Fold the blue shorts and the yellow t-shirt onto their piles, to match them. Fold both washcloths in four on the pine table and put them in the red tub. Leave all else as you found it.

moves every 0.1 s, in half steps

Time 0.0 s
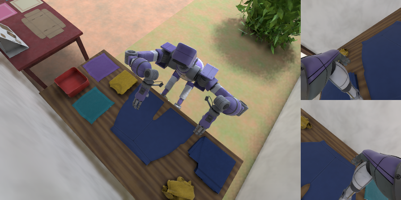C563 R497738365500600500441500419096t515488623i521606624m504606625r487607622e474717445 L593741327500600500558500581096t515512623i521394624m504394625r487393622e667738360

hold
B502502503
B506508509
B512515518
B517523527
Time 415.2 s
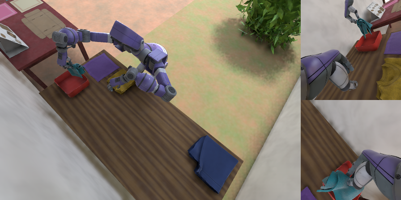C563 R361733431511597521459524412003t509530624i521547625m502549626r487547622e376723501 L444751401483598497597518514031t515476624i521430626m504430625r488430621e542735382

R459510525502532499500 L487498515501504504500
R457512527504532499500 L488498513501504502500
R459514525504530499500 L490500512499504502500
R467512521502524501500 L494500507499504502500
R475510514502518501500t511537485 L496500505
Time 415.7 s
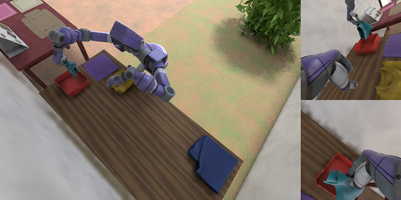C563 R351736438517597520438526426003t507530624i521547624m502549626r487547622e374725505 L441750404480598498597520511031t515476624i521430626m504430625r488430621e540735381

R488506507
hold
hold
hold
hold
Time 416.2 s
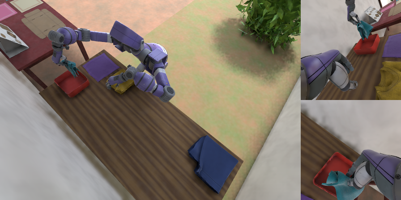C563 R350737438517596520436527428002t507530624i521547624m502549626r487547622e374725506 L441750404480598498597520511031t515476624i521430626m504430625r488430621e539735381

hold
hold
hold
hold
hold
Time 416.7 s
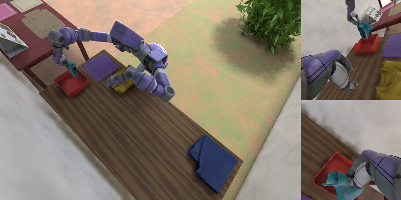C563 R350737438517596520436527428002t507530624i521547624m502549626r487547622e374725506 L441750404480598498597520511031t515476624i521430626m504430625r488430621e539735381

hold
hold
hold
hold
R497508497
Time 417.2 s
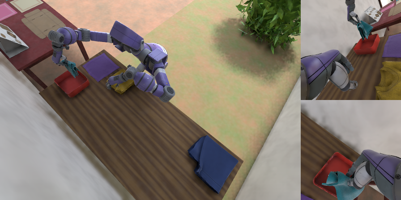C563 R350737438517596520436527428002t507530624i521547624m502549626r487547622e374725506 L441750404480598498597520511031t515476624i521430626m504430625r488430621e539735381

R493518494498502499500
R490528491 L498500499
R488532490
R490536491
R492536493
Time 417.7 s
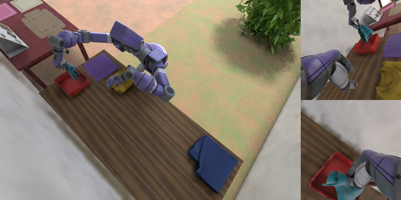C563 R348745436518596519436526428002t507530624i521547624m502549626r487547622e373729506 L441750404480598498597520511031t515476624i521430626m504430625r488430621e539735381

R495538496e494516513
R497538497
R498540499
R499540498
R499538498501500498500
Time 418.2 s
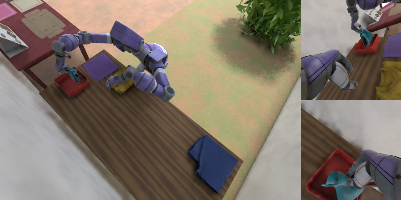C563 R347756435518596520436526428002t507530624i521547624m502549626r487547622e372734508 L441750404480598498597520511031t515476624i521430626m504430625r488430621e539735381

R500538500
R500540500506500495500
R500540500508500494500
R500540500508500494500
R498536499506502495500
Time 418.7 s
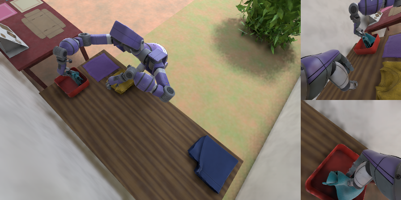C563 R347767435522594525437533429002t507530624i521547624m502549626r487547622e372739508 L441750404480598498597520511031t515476624i521430626m504430625r488430621e539735381

R493536494
R491534489
R491526489
R493518489
R495510494
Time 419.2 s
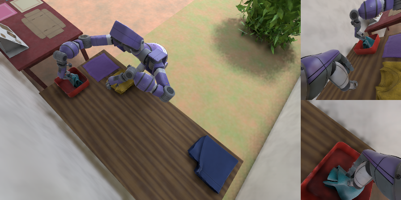C563 R345774433523594525437534430002t507530624i521546624m502549626r487547622e372742505 L441750404480598498597520511031t515476624i521430626m504430625r488430621e539735381

hold
hold
hold
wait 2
R497506497498500501500
R493512494495500503500e498500506
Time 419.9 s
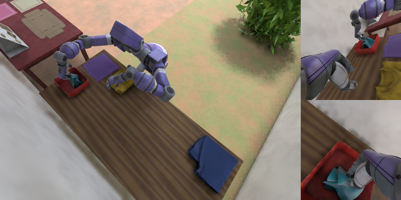C563 R344775432522595524437533430002t507530624i521546624m502549626r487547622e372743505 L441750404480598498597520511031t515476624i521430626m504430625r488430621e539735381

R492520493494500505500
R490524491493498508500
R489528488491498508500
R489526488489500507500
R490528491489500509500
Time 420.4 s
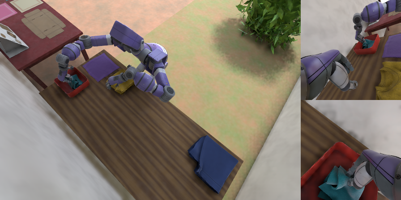C563 R341782429515597517436523427002t507530624i521547624m502549627r487547622e371746508 L441750404480598498597520511031t515476624i521430626m504430625r488430621e539735381

R490528491488500511500
R490528491488500511500
R490526491489500509500
R493522494489502507500
R495516494492500506500
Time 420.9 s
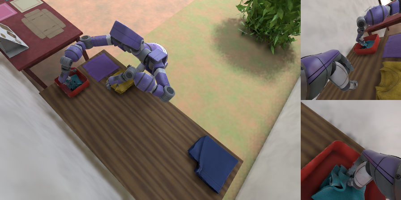C563 R339788427507599507434510425002t507531624i521547624m502550627r487547622e371751512 L441750404480598498597520511031t515476624i521430626m504430625r488430621e539735381

hold
hold
hold
hold
R503492503499502502500
R505480506
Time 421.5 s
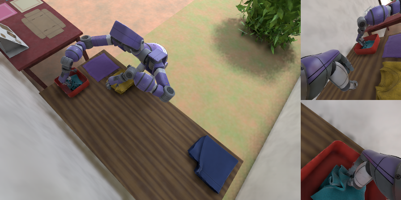C563 R339788427505600507434508425002t507531624i521547624m502550627r487547622e371751513 L441750404480598498597520511031t515476624i521430626m504430625r488430621e539735381

R508468509498500501500
R510462509497500503500
R511458512497502503500
R513458512497502503500
R515456513497500503500e499480518
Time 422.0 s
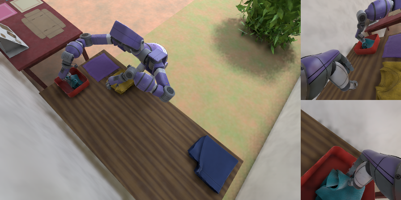C563 R342777430503600504433504426002t507531624i521547624m502550627r487547622e371748517 L441750404480598498597520511031t515476624i521430626m504430625r488430621e539735381

R515454513495500503500e499478518
R515456513494500505500
R517454513494500505500
R516456515494500505500
R518462516494500505500
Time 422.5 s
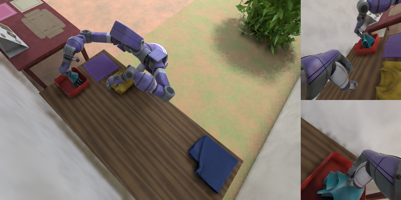C563 R346765433498600499433498425002t507531624i521547625m501550627r487547622e370744522 L441750404480598498597520511031t515476624i521430626m504430625r488430621e539735381

R522472519494500505500
R525480522492500506500
R527486527492500506500
R532492532492500506500
R532500532494500507500
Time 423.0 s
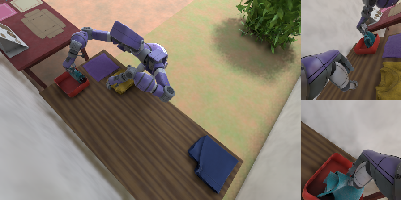C563 R353761440492599491434488426002t507531624i521547625m501550627r487547622e371744532 L441750404480598498597520511031t515476624i521430626m504430625r488430621e539735381

R529504529494500505500
R520510523
R513514514
hold
R502502501
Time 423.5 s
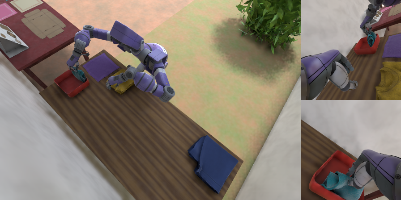C563 R357763445491599490434486426002t507531624i521547625m501550627r487547622e373745539 L441750404480598498597520511031t515476624i521430626m504430625r488430621e539735381

R500500500
hold
hold
hold
hold
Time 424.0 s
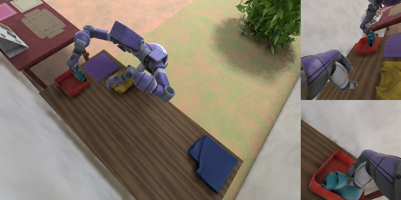C563 R357763445491599490434486426002t507531624i521547625m501550627r487547622e373745539 L441750404480598498597520511031t515476624i521430626m504430625r488430621e539735381

R498500499
hold
hold
hold
hold
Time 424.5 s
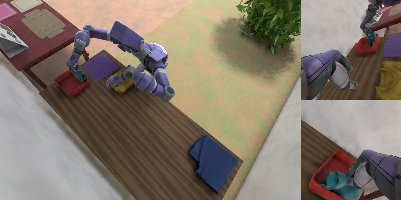C563 R357763445491599490434486426002t507531624i521547625m501550627r487547622e373745539 L441750404480598498597520511031t515476624i521430626m504430625r488430621e539735381

hold
R499508502
R499518502502500499500
R500526500505500497500
R497528495506500495500e499502498
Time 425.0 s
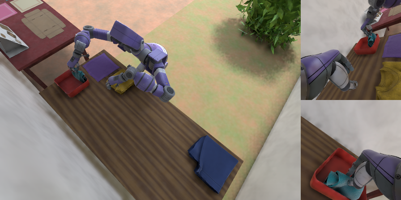C563 R357768445492599492434489426002t507531624i521547625m501550627r487547622e373746539 L441750404480598498597520511031t515476624i521430626m504430625r488430621e539735381

R489528488506500493500e497498482
R483526480507500492500
R482526478506500493500
R483524480505500497500
R481522480502500499500
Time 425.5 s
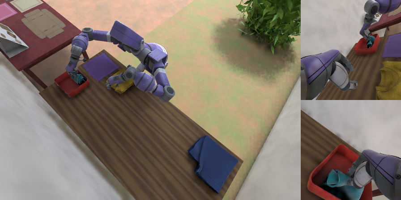C563 R353774440498600498434497425002t507531624i521547625m501550627r487547622e371747533 L441750404480598498597520511031t515476624i521430626m504430625r488430621e539735381

R480520477502500499500
R480520477502500499500
R480518477
R480518477
R480518477
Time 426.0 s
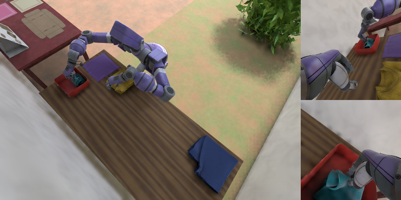C563 R347780434499600499434499425002t507531624i521547625m501550627r487547622e371749526 L441750404480598498597520511031t515476624i521430626m504430625r488430621e539735381

R482518478498500501500
R481516480497500503500
R480516477497500503500
R480516477497500503500
R480516477495500503500
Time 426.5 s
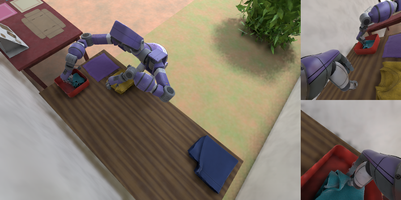C563 R342784427497600497434496425002t507531624i521547625m501550627r487547622e371751521 L441750404480598498597520511031t515476624i521430626m504430625r488430621e539735381

R480514477495500503500
R478512477494502505500e499500481
R480512477
R483508480497500503500
R489506486497500503500
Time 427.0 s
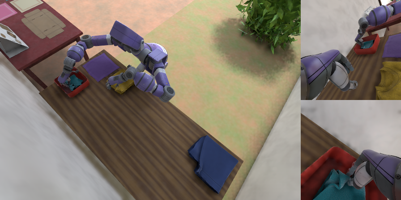C563 R336787421494600494434492425002t507531624i521547625m501550627r487547622e371752516 L441750404480598498597520511031t515476624i521430626m504430625r488430621e539735381

R493504494
hold
R500500500
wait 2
R500502500
R500506500498500501500
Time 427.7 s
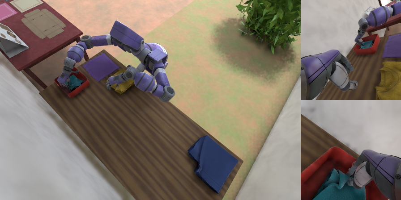C563 R336788421494600493434491426002t507531624i521547625m501550627r487547622e371753515 L441750404480598498597520511031t515476624i521430626m504430625r488430621e539735381

R502508501
R501508502
hold
R500504500
hold
hold
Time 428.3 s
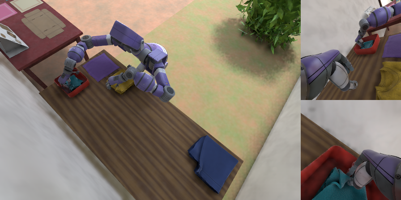C563 R336789421493599492434490426002t507531624i521547625m501550627r487547622e371753516 L441750404480598498597520511031t515476624i521430626m504430625r488430621e539735381

R502500501t511535486i497481490r500500499
Rt510527491i499489495m503493495r500504500
R501500502t509511498i500507501m502507499r500512500
R503500505t508499500i499516501m502514499r500514500
R503498505t508496500i496514500m501513499r501510500
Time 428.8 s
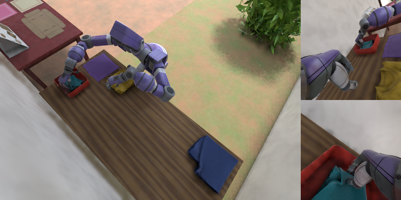C563 R337789422493599492434490426011t512533624i523557626m503561627r487559622e371753517 L441750404480598498597520511031t515476624i521430626m504430625r488430621e539735381

R503498503t506494501i497515499m501509497r501508500
R505498504t504495501i498509500m501503499
Rt501498500i499504500m500500499
R503498505t499500500i500499500m500498500
R501498502500498500500t499505499i501499500m500501500r500498500
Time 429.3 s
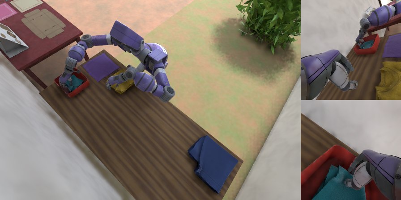C563 R338788423493599492434490426022t516528624i520566625m504565625r488565622e371753518 L441750404480598498597520511031t515476624i521430626m504430625r488430621e539735381

Rt499509499i501498500m500499500
R500500500500500500500t500513497i500496499m500499499
Rm500498499
Rt500505498r500498500
Rt500499500i500500501
R500498500t500496502i500501501m500500501
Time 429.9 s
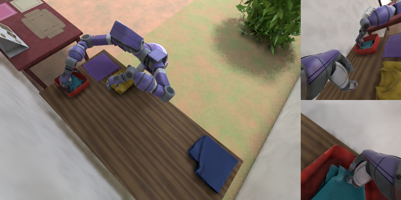C563 R338788423493599492434490425010t516539622i521563625m504564624r488562622e371753518 L441750404480598498597520511031t515476624i521430626m504430625r488430621e539735381

R500488500t500495502i500502501m500501501
R500476500502500499500m500500501
R502464501r500498500
R502456501503500497500t499493501r500504500
R499454502503500497500
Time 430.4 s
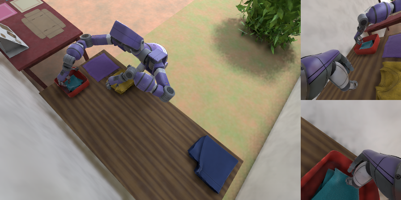C563 R338780423495600494434492425017t515532624i521565625m504565625r488562622e371750517 L441750404480598498597520511031t515476624i521430626m504430625r488430621e539735381

R499472502
Rt500498500
hold
R500496500t501497500i500503500m500504500r500503500
R503482503502498499500t500493500i500507500m500507500r500507500
R508466507503498497500t500493500m500507500
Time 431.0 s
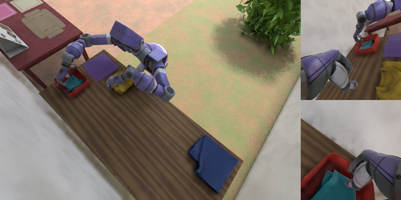C563 R338776424496600495435494425026t515526624i521568625m504568625r488568622e371748516 L441750404480598498597520511031t515476624i521430626m504430625r488430621e539735381

R511454512506498495500
R516448515506496495500
R522448517506496495500
R525454520506496495500
R531458522503496497500
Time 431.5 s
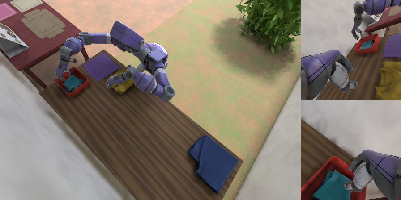C563 R343763428500600500437500423035t515522624i521572625m504572625r488572622e371743516 L441750404480598498597520511031t515476624i521430626m504430625r488430621e539735381

R539462522500496500500
R547468524500494500500
R547472524e501482525
R538480520502496499500e501484517
R526488512
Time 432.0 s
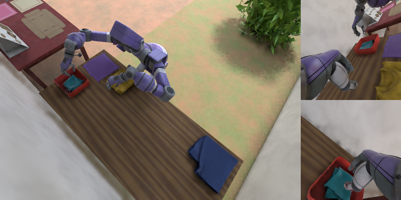C563 R355755434500600500440500420035t515522624i521572625m504572625r488572622e371739522 L441750404480598498597520511031t515476624i521430626m504430625r488430621e539735381

R513496504
hold
R500500500
hold
Rt502501500i500502500
R500500500t521510500i501511501m500508502r499502500
Rt544530490i503542493m500525504r499514502
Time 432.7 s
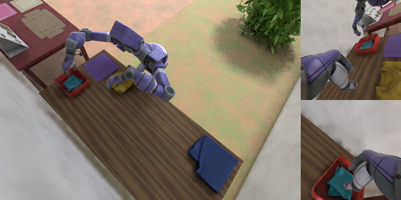C563 R356754435500600501440501420036t520523625i521575626m504574626r488573622e371739522 L441750404480598498597520511031t515476624i521430626m504430625r488430621e539735381

Rt550550474i505559480m500557495r497544496
Rt531562459i504550477m500568479r496561483
Rt503555457i503528482m500553474r496550479
Rt487535473r498527483
Rt493511491i500506495m500504495r499510491
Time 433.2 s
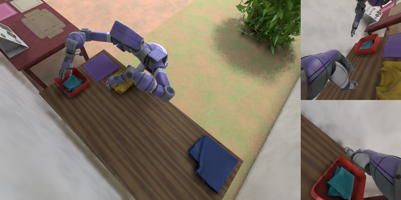C563 R356754435500600501440501420031t564598577i526637603m504651606r483638605e371739522 L441750404480598498597520511031t515476624i521430626m504430625r488430621e539735381

Rt499497504i496490509m500485511r500503497
Rt495484511i491458524m500444522r501470516
Rt483471512i492424525m501407497r505420509
Rt471460504i495427513m502414463r507404472
Rt467458494i500446499m502449449r506433452
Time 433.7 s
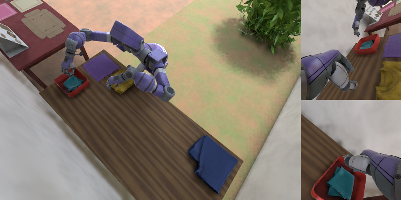C563 R356754435500600501440501420000t545574589i517572629m505558608r487563611e371739522 L441750404480598498597520511031t515476624i521430626m504430625r488430621e539735381

Rt478474492i501476496r503477456
Rt489487495
Rt496497497i500498499r500500493
R499502498498500501500t498498499i500497499m500500499
R495508488495502503500t498498499
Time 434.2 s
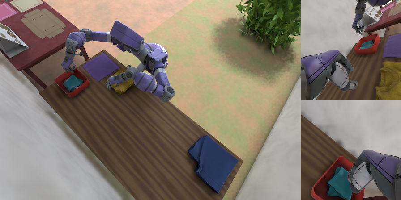C563 R356754435500600500440500420000t523545581i517548625m506544575r490540567e371739522 L441750404480598498597520511031t515476624i521430626m504430625r488430621e539735381

R490516478494504505500i499500500
R487524467491504508500t499500499i500501500
R486532463489504509500t499500499i500501500
R485536464486506511500
R486538469486506511500i500499500
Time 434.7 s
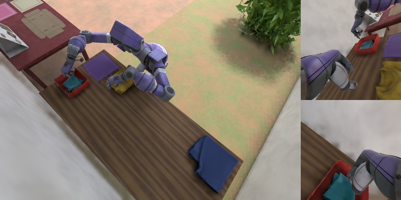C563 R352761426493599492437489423000t521544580i517548624m506544574r490540566e370743520 L441750404480598498597520511031t515476624i521430626m504430625r488430621e539735381

R490540472486506511500i500500501
R491540474486506511500i500499500
R494542479489504509500
R496544484491502508500
R496546486492500506500i500501500
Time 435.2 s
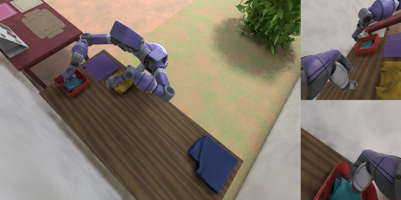C563 R350772419483597482436475427000t521544580i517547624m506544574r490540566e371750519 L441750404480598498597520511031t515476624i521430626m504430625r488430621e539735381

R498550487492500506500e501520502
R499552489494500507500
R498548493494500505500i500502501
R499540496495500503500i500502501
R501526498497500503500
